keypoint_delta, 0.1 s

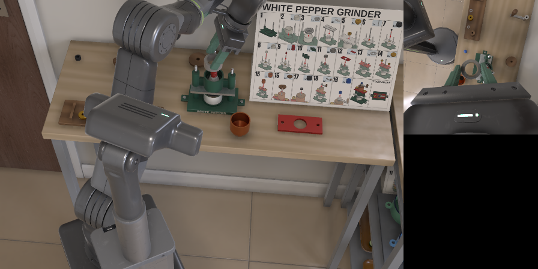R 40 1121 1083, -40 91 -7, -17 0 99, 48. Base. Camera 1372, 1 80 59, 100 -1 0

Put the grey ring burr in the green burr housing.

R502483532498499510502499491
